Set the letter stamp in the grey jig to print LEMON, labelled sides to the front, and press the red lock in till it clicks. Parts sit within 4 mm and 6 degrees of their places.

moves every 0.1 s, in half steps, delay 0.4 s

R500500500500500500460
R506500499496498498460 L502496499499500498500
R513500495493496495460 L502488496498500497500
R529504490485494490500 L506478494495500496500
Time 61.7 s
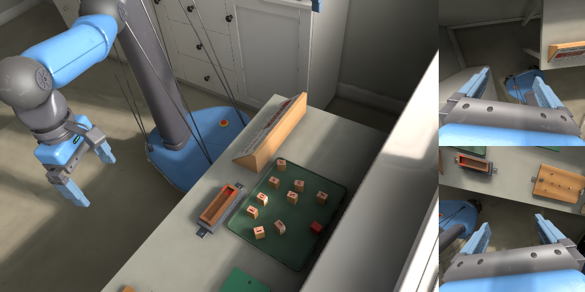C549 R419623340504600493474494404094e422581422 L560624475504600493418499443094e500577533

R547506485476492486460 L510468490492500493500
R560506484473490481470 L512468489492500493500
R565506485471490477500 L508478493495500496500
R569508488473490476500 L503488498498500497500
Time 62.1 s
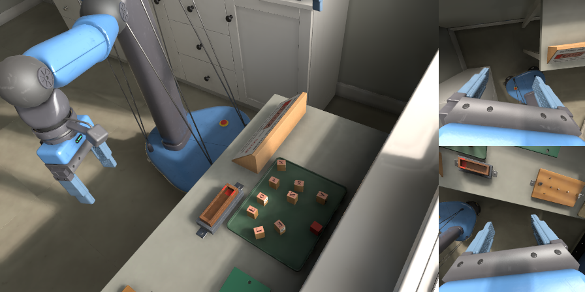C549 R421623339507599489476491403071e422581423 L560622474505599491418499443094e500577533

R572508489473492474500
R573506490475494473500 L500500500
R573506495474496471500
R573506499476498470500
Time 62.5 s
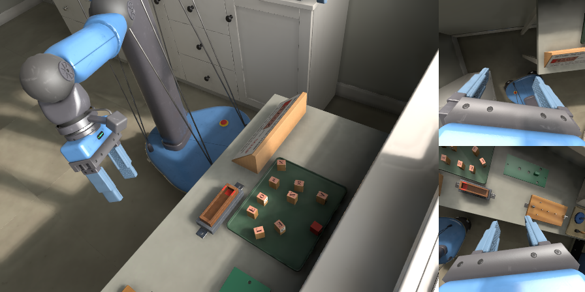C549 R433625336521594472480476405054e424585431 L562617472509599487418500443094e500577533

R574508504479500468500
R570508506481504467500
R567508508481508467500
R562508511484510468500
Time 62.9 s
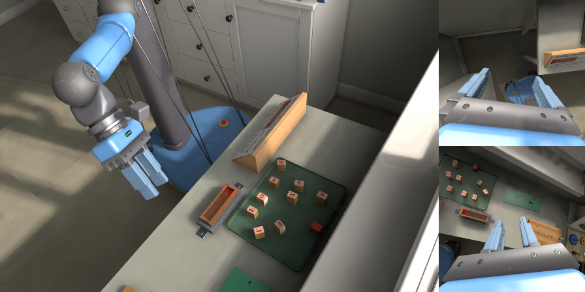C549 R451627334543578455477461411034e425588439 L562616472510599487418501443094e500577533

R556508514487512469500
R550508515488516468500
R543510515491520468500
R534510515492522470500
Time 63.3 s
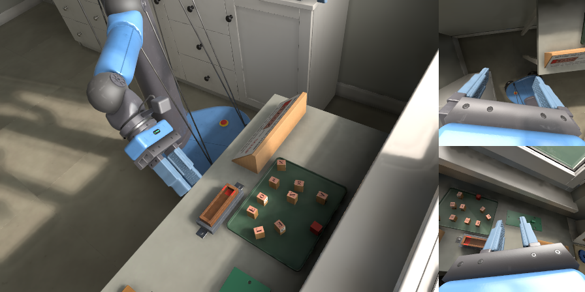C549 R467628335558558443464456418034e427590448 L562616472510599487418501443094e500577533

R526510517494524473500
R519510517497526474500
R513512518498528476500
R504514519501530478500
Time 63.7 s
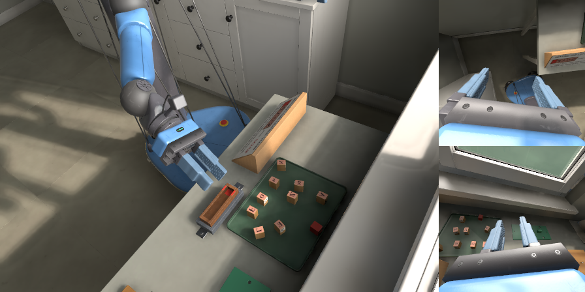C549 R478630338561539431443461428034e427591455 L562616472510599487418501443094e500577533

R499514519505532481500
R496514521504532484500
R491516524507532484500
R487516526511534487500
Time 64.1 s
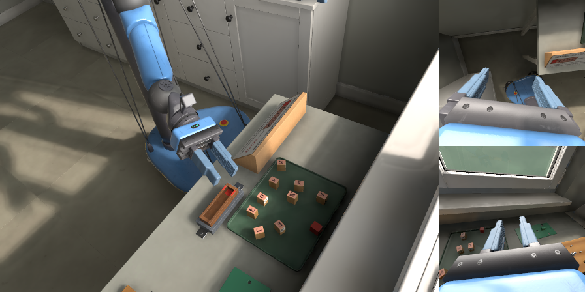C549 R481633342551527419423473442034e427592462 L562616472510599487418501443094e500577533

R486518529513534490500
R484520532515532489500
R483520535517532490500
R482520540518532492500
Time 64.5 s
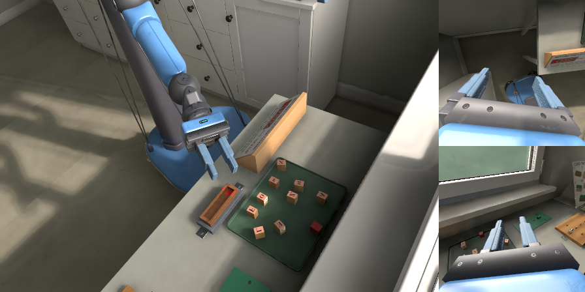C549 R480637347533525409408486463034e426592466 L562616472510599487418501443094e500577533

R481520548521530493500
R482522552525528495500
R484522557526526497500
R484520560526524497500
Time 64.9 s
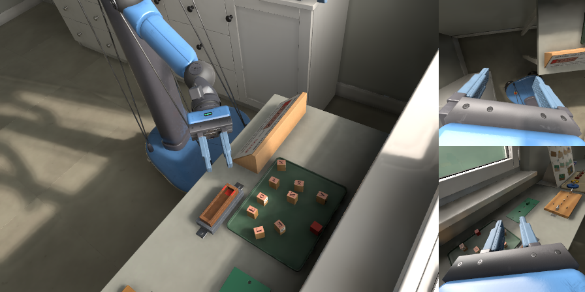C549 R476641355512535407401496486034e424592468 L562616472510599487418501443094e500577533

R484518560526522497500
R488514548522516499500
R493510532516510500500
R495504515509506499500
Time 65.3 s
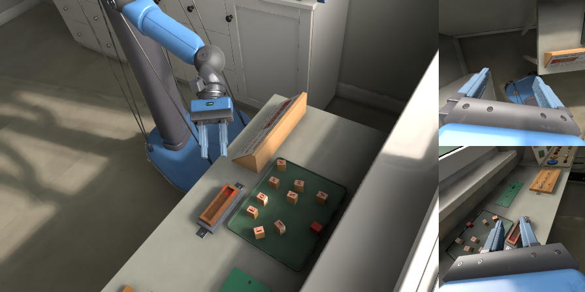C549 R472646367494552415400501507034e421592470 L562616472510599487418501443094e500577533

R496502505
R498500501
hold
hold
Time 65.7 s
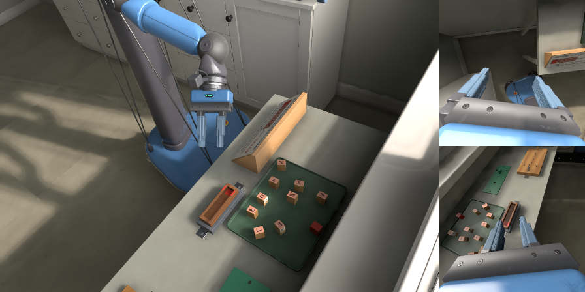C549 R470649377486564424402500518034e419592472 L562616472510599487418501443094e500577533

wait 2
B499496503
B499489507
B498481512
B497474516
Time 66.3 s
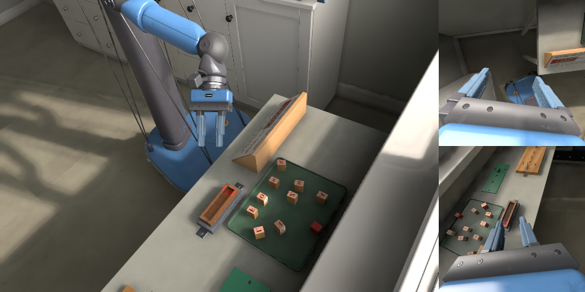C549 R470649377486564425402500518034e419592472 L562616472510599487418501443094e500577533

B496468520
B496462523
B496458526
B496455528
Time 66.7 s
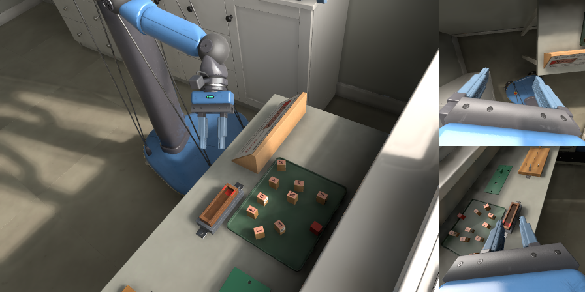C549 R471649374488564424401500515034e418592468 L561616472510599486419500441094e497577531

B495452530
B495450532
B495449533
B495449532
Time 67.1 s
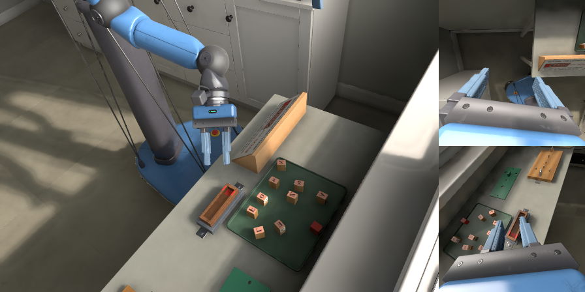C549 R474649361494564424400500508034e415592453 L557616465511599488424501435094e490577521

B495451530
B496454529
B496458527
B496462524
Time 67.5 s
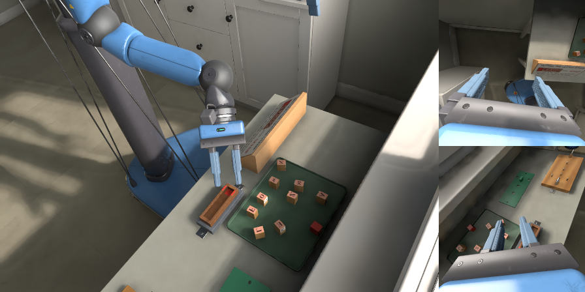C549 R481649346501564423400500498034e413592432 L552616458513599489431501428094e480577507

B496467521
B497473517
B498479513
B499486509
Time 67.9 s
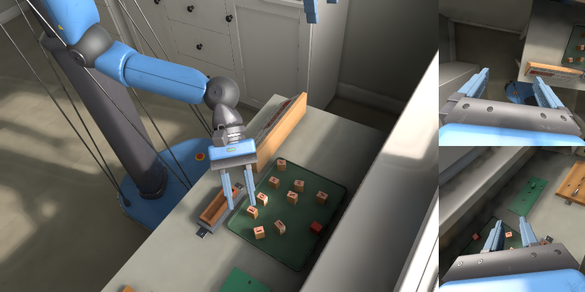C549 R488649333508564424401500489034e412592412 L549616451514599490437501422094e472577493

B499494504
hold
hold
hold
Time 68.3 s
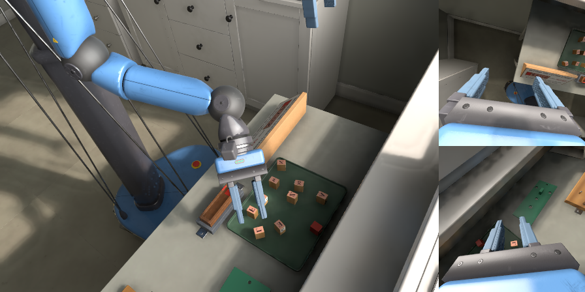C549 R492649326512564424401500484034e413592400 L547616447514599491441501419094e468577484

hold
hold
hold
R500506500e500506500 L500506500e500506500
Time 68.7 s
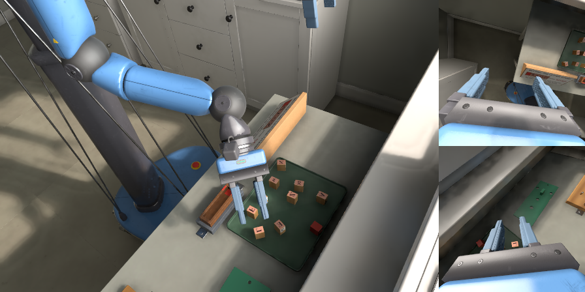C549 R492649326512564424401500484034e413592398 L547616447514599491442500419094e468577483

R501520502e500522500 L501520502e500522500
R501536502e500536500 L499536503e500536500
R500544500e500542500 L500546500e498542501
R500546500e500542500 L500548500e498542501
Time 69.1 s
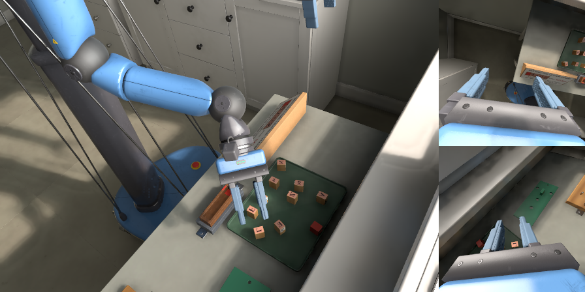C549 R492649326512564424401500484034e413592398 L547616447514599491442501419094e468577484

R500542500e500540500 L499540498e500542500
R500528500e498536501 L500526500e502536499
L500510500
hold
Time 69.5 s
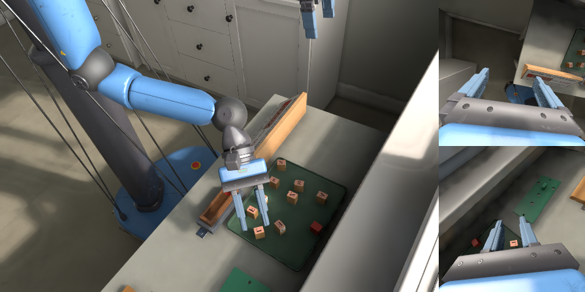C549 R492658326512564424401500484034e413598398 L547625447514599491442501419094e468584483

hold
hold
hold
R501504502
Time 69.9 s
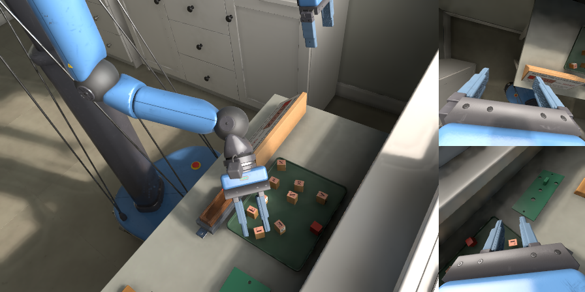C549 R492663326512564424401500484034e413606398 L548630447514599491442501419094e468591483

R501510506
R502522515
R503534521500498500500
R503532521
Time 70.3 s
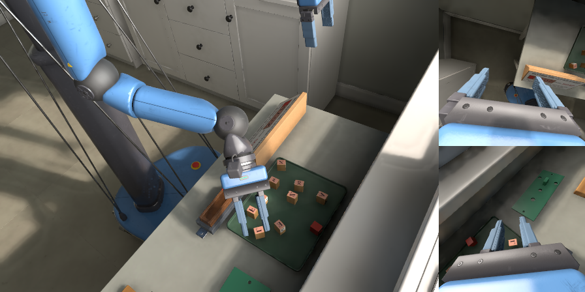C549 R492663326512564424401500484034e413605398 L547630447514599491442501419094e468591483

R504526519
R503518512
R501510506
hold
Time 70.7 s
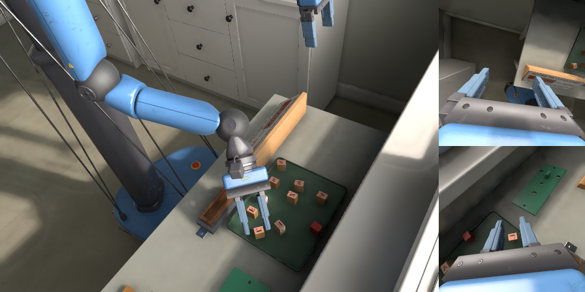C549 R493669330513564424401500483034e413605398 L547630447514599491442501419094e468591483

hold
hold
hold
R499506498500498500500
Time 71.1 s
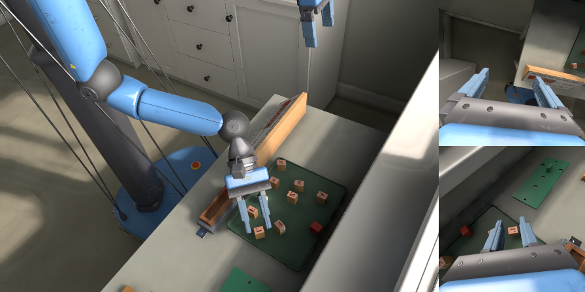C549 R493672332513564424401500483034e414606397 L547630447514599491442501419094e468591483

R501512497
R502518499
R502518499
R500514500
R498508501
R500504500
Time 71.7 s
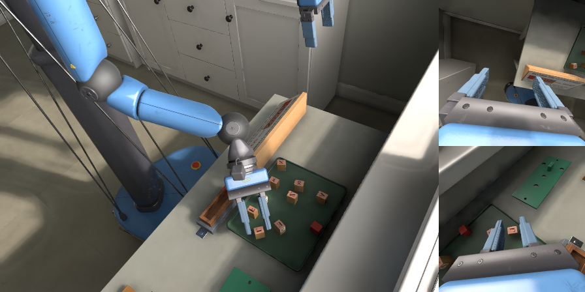C549 R493673332513564425402500482034e414606397 L547630447514599491442501419094e468591483

hold
hold
R498500501500500500466
hold
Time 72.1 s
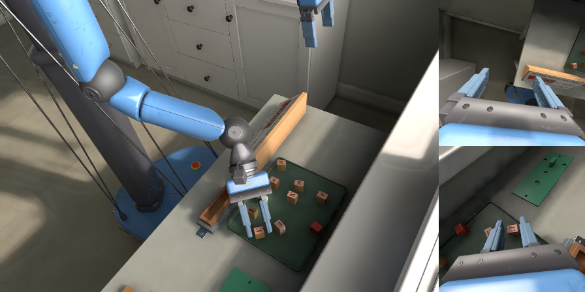C549 R494677332513564425402500482034e416606397 L547630447514599491442501419094e468591483

hold
hold
hold
hold
hold
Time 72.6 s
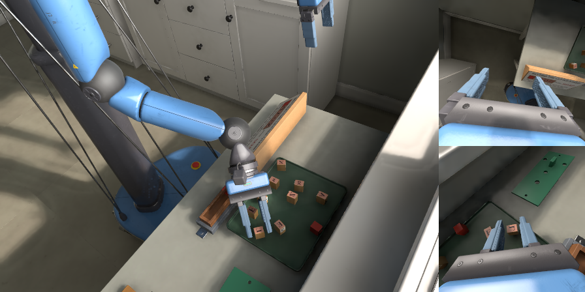C549 R494677332513564425402500482033e416606397 L547630447514599491442501419094e468591483

hold
hold
hold
R501498502
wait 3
R500494500
R497486499500502500500
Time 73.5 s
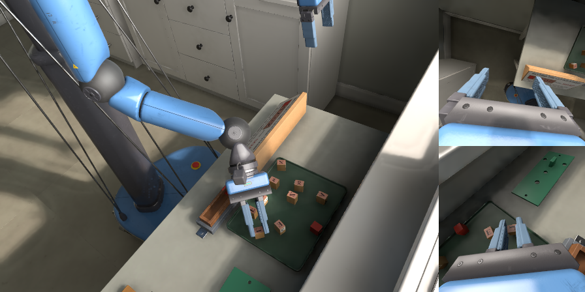C549 R494677332513564425402500482021e416606397 L547630447514599491442501419094e468591483

R486478504500510500500
R473476509500520500500
R463478512500528500500
R460482514500532500500
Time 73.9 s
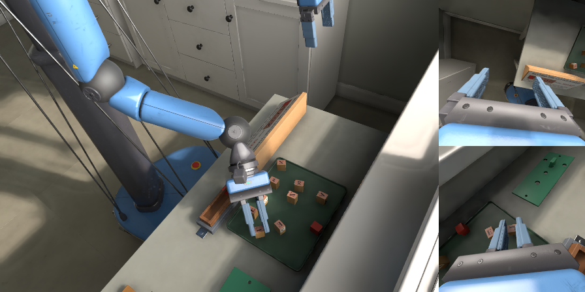C549 R494676332513564425402500482021e416606397 L547630447514599491442501419094e468591483

R458486515500534500500
R459486517500536500500
R458486519501536502500
R459488521501534502500
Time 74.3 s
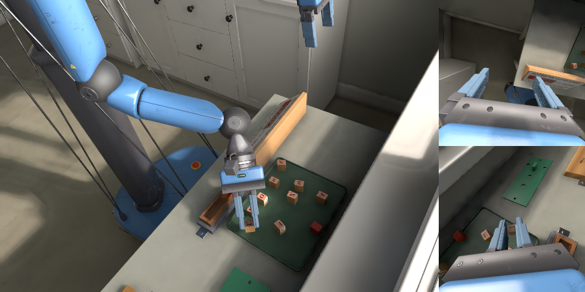C549 R487671334501564423400500499021e414605397 L547630447514599491442501419094e468591483

R459488521498534501500
R457488522498534501500
R458490524501534502500
R459494526501534502500
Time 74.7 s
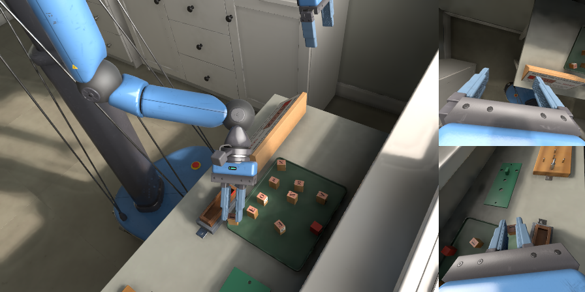C549 R478668338480565426403500526021e415606397 L547630447514599491442501419094e468591483

R466498524500530500500
R474504519500524500500
R485508511
R495508503500504500500
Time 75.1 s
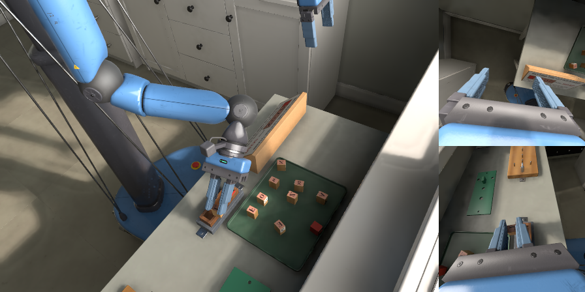C549 R469666343462564434413499550021e415606396 L547630447514599491442501419094e468591483

hold
hold
hold
R499506494
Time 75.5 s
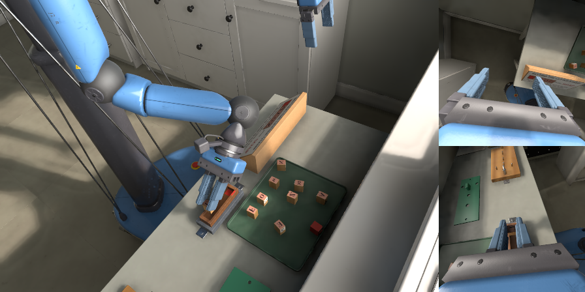C549 R464667346453564439421500561021e416606396 L547630447514599491442501419094e468591483

R498510489
R497508490
R497506495
R498508497
R499508498
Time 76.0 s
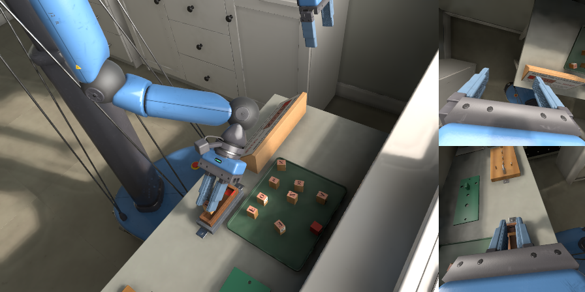C549 R464668346452564440421500562021e417606396 L547630447514599491442501419094e468591483

R499508498
R498508497
R496508498
R497506499
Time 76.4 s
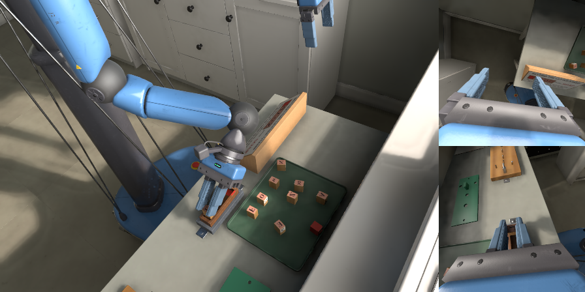C549 R463670344452564440421500562021e417606396 L547630447514599491442501419094e468591483

R500506500
R500506500
hold
hold
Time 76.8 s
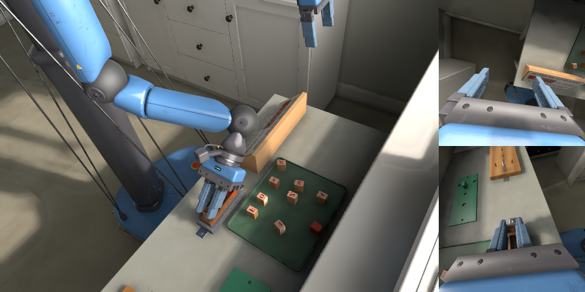C549 R463671344452564440421500562021e418606396 L547630447514599491442501419094e468591483

hold
R500500500500500500510
hold
hold
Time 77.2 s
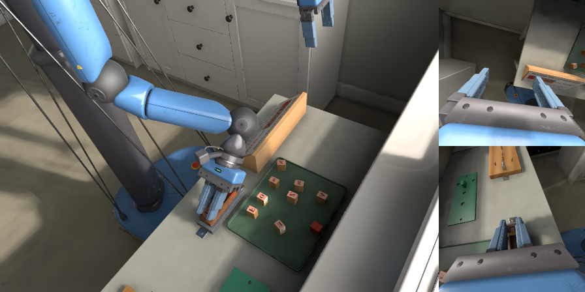C549 R463673344452564440421500562021e418606396 L547630447514599491442501419094e468591483

R500500500
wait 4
R500492500500500496500
R500480500499500491500
R502458499497498483500
R507440496492496474503
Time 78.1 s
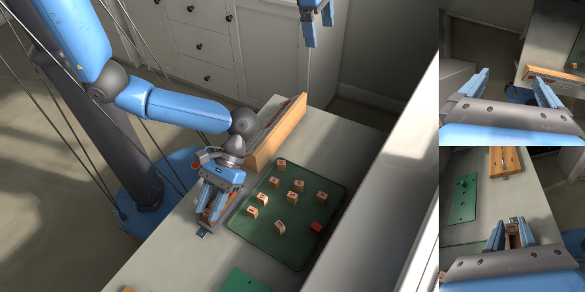C549 R463673344453564440421500562031e418606396 L547630447514599491442501419094e468591483

R519448485489488476500
R533466469485478481500
R542478460482472485500
R543484459482470489500
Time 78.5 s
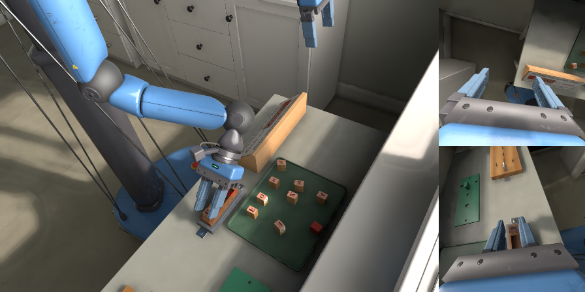C549 R463668344458567439421506561031e413605397 L548630447514599491442501419094e468591483

R544486461482468492500 L500500500
R545486462483468494500
R545488462482468497500
R546490464482468497500
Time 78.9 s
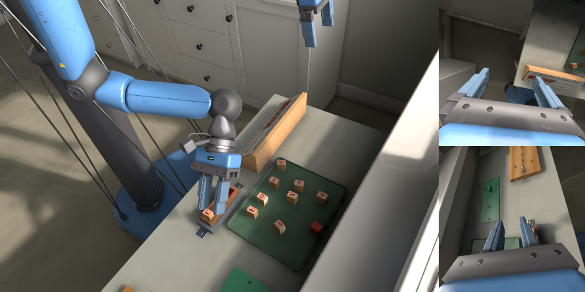C549 R470659338478565427415524547034e406605399 L547630447514599491442501419094e468591483

R547490469483466498500
R548490470482466501500
R547492473483468503500
R546494476483466503500
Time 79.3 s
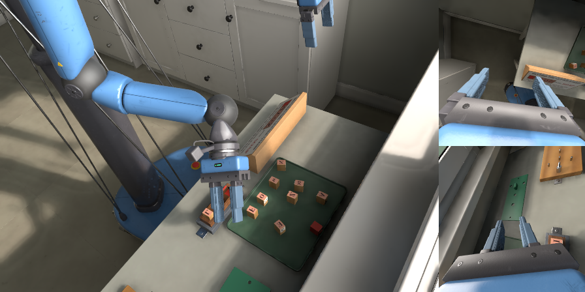C549 R480656329500555417408533522034e405604400 L547630447514599491442501419094e468591483

R544494480484466504500
R541494483485468506500
R540496486485468506500
R541496490485466506500
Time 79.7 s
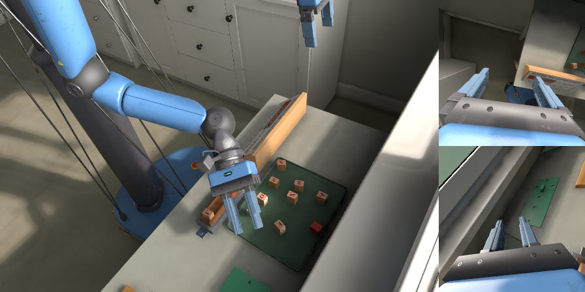C549 R490655322521544413406534494034e407605401 L547630447514599491442501419094e468591483

R538498494486466508500
R536498495486468508500
R536498498486468508500
R533500502487466510500
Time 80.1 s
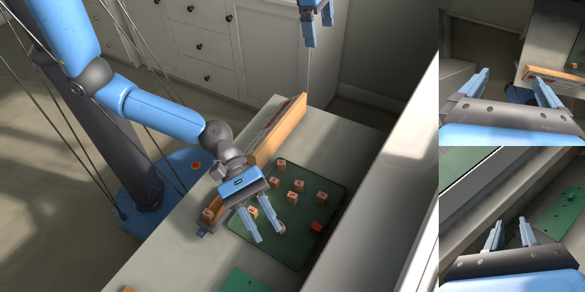C549 R500654318541535416410527467034e409605401 L547630447514599491442501419094e468591483

R530502504487466510500
R527502507489468509500
R524502509489468509500
R522502510488466511500
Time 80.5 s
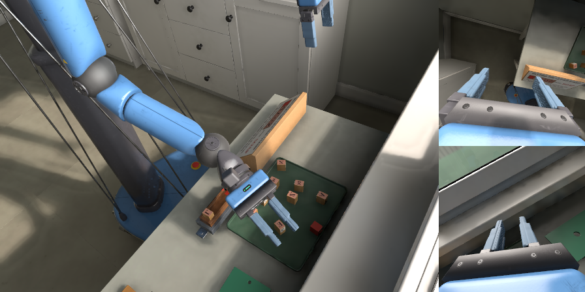C549 R509653317560530425420517443034e411605401 L547630447514599491442501419094e468591483

R519504512488466511500
R515506514491466512500
R513508515491466512500
R510508517491468512500
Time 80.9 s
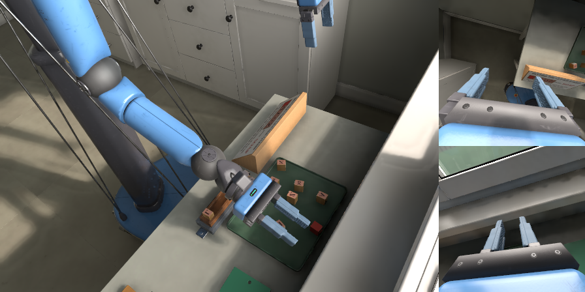C549 R514654319573529438434507425034e414605401 L547630447514599491442501419094e468591483

R505508518491468512500
R503510517494466513500
R498510517494466513500
R495512519494468513500
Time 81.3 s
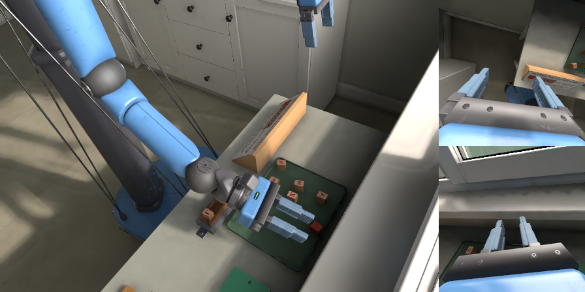C549 R518655322584531456456495411034e417606399 L547630447514599491442501419094e468591483

R490514519495468515500
R488512519496466516500
R484514521497466515500
R481516520499468514500
